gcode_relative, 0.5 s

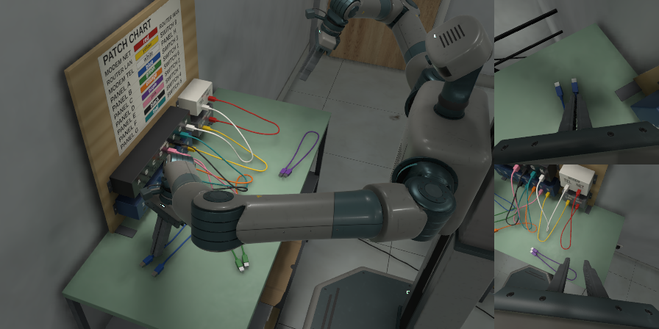R 471 -347 259, 36 10 -93, 25 -97 -1, 34. L 690 323 22, 15 39 -91, 93 -36 0, 4. Base. Camera 211 977 1054, 24 -70 -67, -94 -34 2

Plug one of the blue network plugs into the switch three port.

T1 G91 G1 X-0.2 Y0.3 Z0.2
T2 G91 G1 X5.9 Y-0.2 Z-4.1 A-0.3 B0.0 C-9.3 S0.0
